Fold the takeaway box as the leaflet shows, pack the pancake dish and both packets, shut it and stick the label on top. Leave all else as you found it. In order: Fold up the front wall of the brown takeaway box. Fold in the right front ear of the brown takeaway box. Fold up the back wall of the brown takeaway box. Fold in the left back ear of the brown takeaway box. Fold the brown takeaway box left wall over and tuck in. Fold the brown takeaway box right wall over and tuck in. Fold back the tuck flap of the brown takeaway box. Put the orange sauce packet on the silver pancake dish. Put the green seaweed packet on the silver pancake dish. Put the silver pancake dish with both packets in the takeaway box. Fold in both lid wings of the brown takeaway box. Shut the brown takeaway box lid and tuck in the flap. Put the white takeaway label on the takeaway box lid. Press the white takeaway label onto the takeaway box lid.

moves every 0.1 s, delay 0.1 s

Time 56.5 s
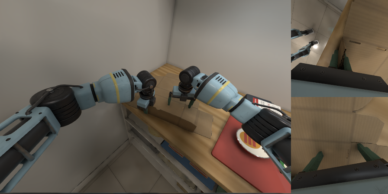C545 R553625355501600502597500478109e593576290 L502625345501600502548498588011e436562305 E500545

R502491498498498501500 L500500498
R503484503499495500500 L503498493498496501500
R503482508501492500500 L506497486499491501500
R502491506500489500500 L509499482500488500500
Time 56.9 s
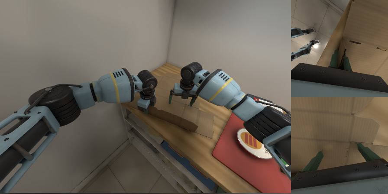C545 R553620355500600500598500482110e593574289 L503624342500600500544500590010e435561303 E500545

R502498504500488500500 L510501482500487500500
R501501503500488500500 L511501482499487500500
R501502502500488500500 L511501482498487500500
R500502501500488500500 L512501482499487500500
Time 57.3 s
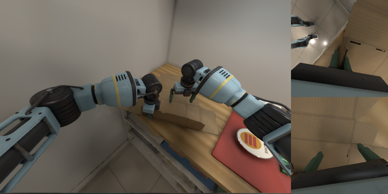C545 R554618357500600500600500500110e593572291 L507624334500600501526499597010e435562303 E500545

R500502501500488500500 L513502482499487500500
R500501502500488500500 L513502483499487500500
R499501501500489500500 L512502485499488500500
R499501501500493500500 L507508491499493500500
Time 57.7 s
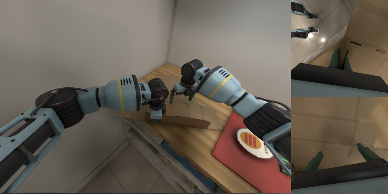C545 R554619357500600500598500518110e593571291 L512624327500600500507500600010e438563303 E500545

L503514497
R500501500 L500512499
hold
hold
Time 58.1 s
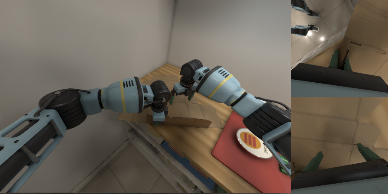C545 R554619358500600501598500522110e593571292 L514625326500600501503499600010e440564303 E500545

hold
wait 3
R501501502
hold
hold
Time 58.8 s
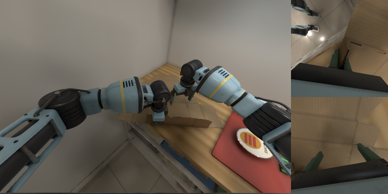C545 R554619358500600500598500522110e593571292 L514625326500600501503499600010e440564303 E500545

hold
L500505499
L500499499498499500500
L500497499498495500500
L500498500499492500500
L499504500500496500500
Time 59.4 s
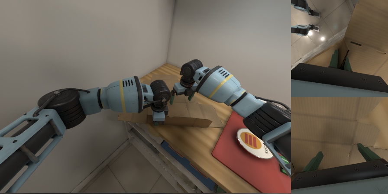C545 R554619357500600500598500522110e592571291 L514624325500600500500500600010e439564303 E500545

L499509500500502500500
L500510500499505500500
L500512500499505500500
hold
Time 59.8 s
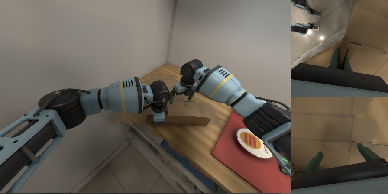C545 R554619358500600501598500522110e592571292 L514625325500600501499499600010e440564303 E500545

hold
hold
hold
R504485496499502502476e510493498
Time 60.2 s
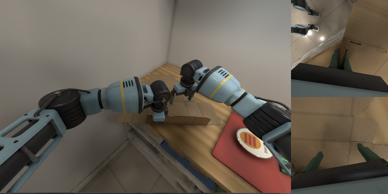C545 R554619358500600500598500522110e592571292 L514625326500600501501499600010e440564303 E500545

R509472489499504505460e521490494
R517472479499508510460
R522481470498512514460
R525484466497513516465
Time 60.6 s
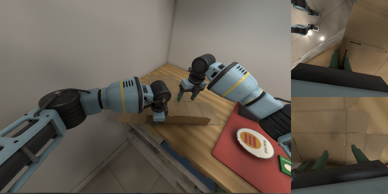C545 R559609351489599500599511513066e601569288 L514625325500600501501499600010e440564303 E500545

R524484465497513515461
R522487460498510510500
R520492453498506504478
R518497449498503498500
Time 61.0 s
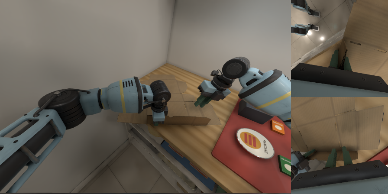C545 R568602333473596502596527497013e619572272 L514625325500600501501499600010e439564303 E500545

R515503451499501495493e528490465
R509521466499500495500
R505536485
R504533509499500501500
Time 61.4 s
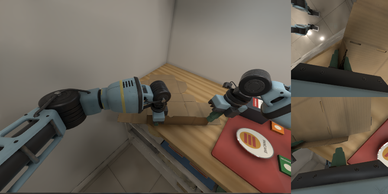C545 R573607316479598502597522494000e631570257 L514625326500600501501499600010e440564304 E500545

R504520529500500504500
R495509539500500507500
R484503540500500510500
R471500532501500511500
